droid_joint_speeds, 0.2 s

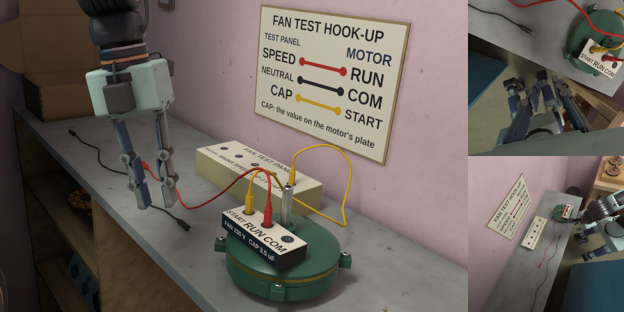R joints -14 -7 -17 120 -16 69 3, 346 -85 130, -5 -22 -97, 2 -97 22, 29. Torso joints 254. Base. Camera -208 -305 429, 91 18 -38, 21 -98 5

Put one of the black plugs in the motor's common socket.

[-0.07, 0.65, 0.06, -0.50, 0.16, 0.33, -0.40, 0.69, 0.000, 0.000, 0.000, 0.00]
